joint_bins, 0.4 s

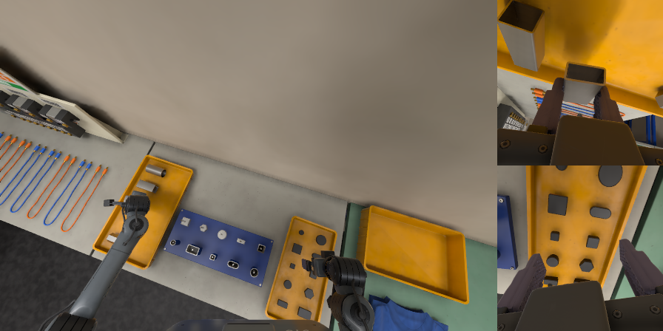R joints -54 0 -1 138 7 -84 -6, 140 -249 173, 0 0 -100, 0 -100 0, 94. L joints -14 32 -13 90 24 -67 -102, 375 505 83, 21 55 -81, -97 22 -10, 39. Torso joints 633. Base. Head 0 69. Camera 216 0 940, 36 0 -93, 0 -100 0

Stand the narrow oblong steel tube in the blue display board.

128 128 128 128 128 128 129 255 100 115 154 197 149 97 139 0 129 128 128 128 128 128
